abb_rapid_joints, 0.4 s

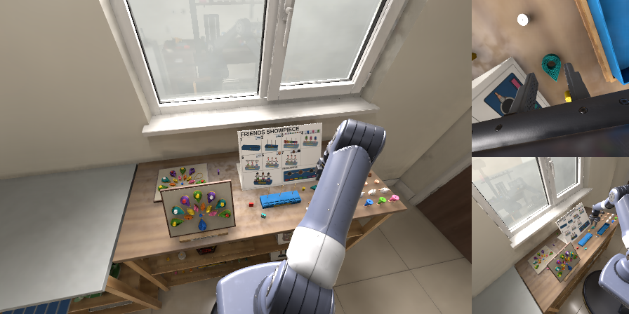R joints 40 64 62 0 54 63, 494 -366 50, 0 0 -100, -97 23 0, 40. Torso joints 497. Base. Camera 21 137 785, 69 -12 -71, -17 -98 0
MoveAbsJ [40.2,64.2,62.1,0.1,53.8,63.3], vmax, fine, tool0;
g_MoveTo 40.0;
Set_torso [496.9];
Set_base [0.0,0.0,0.0];

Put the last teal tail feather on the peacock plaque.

MoveAbsJ [40.3,64.8,61.9,0.0,53.2,63.0], vmax, fine, tool0;
Set_base [-0.1,0.2,0.0];
